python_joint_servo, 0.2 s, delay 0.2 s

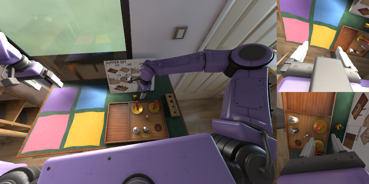R joints 112 34 59 111 91 68 -57, 437 -68 225, -5 19 -98, 97 24 -1, 54. L joints 86 78 116 108 39 144 154, 441 387 395, 0 0 -100, 0 -100 0, 94. Torso joints 838. Base. Head -8 58. Camera 118 -10 760, 53 -7 -85, -14 -99 0
right.servo_j([1.952, 0.596, 1.027, 1.931, 1.583, 1.188, -0.996])
right.gripper.move(0.054)
left.servo_j([1.502, 1.353, 2.020, 1.882, 0.680, 2.518, 2.690])
left.gripper.move(0.094)
torso.move(0.838)
base.move(0.000, 0.000, 0.000)
head.move(-0.138, 1.011)

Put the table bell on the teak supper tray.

right.servo_j([1.764, 0.453, 1.066, 1.513, 1.686, 1.194, -1.309])
